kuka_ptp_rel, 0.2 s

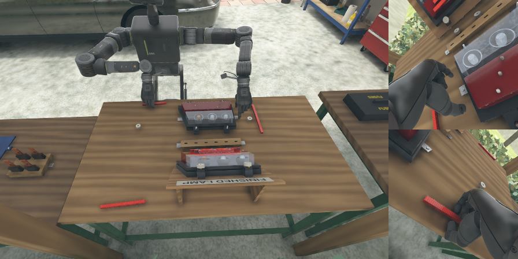R joints 100 24 -97 122 49 -88 98, 449 -17 -4, 0 1 -100, 100 5 0, 11, tips 17 28 106, 17 65 107, 6 43 74, -10 40 66, -21 39 60. L joints 123 73 -117 89 86 -51 19, 573 463 48, 0 0 -100, -100 -1 0, 47, tips 15 -5 125, 15 -89 126, 6 -43 74, -10 -40 66, -21 -39 60. Torso joints 175. Base. Camera 1292 204 783, -63 2 -77, 3 100 -1

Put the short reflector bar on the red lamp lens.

R: PTP_REL {A1 -0.10, A2 -0.05, A3 -0.06, A4 -0.09, A5 -0.12, A6 0.06, A7 0.00}
R: GRIP(9.5)
R: SET_thumb({thumb_x 0.0, thumb_y 2.2, thumb_z -0.1})
R: SET_index({index_x 0.5, index_y -2.2, index_z 0.3})
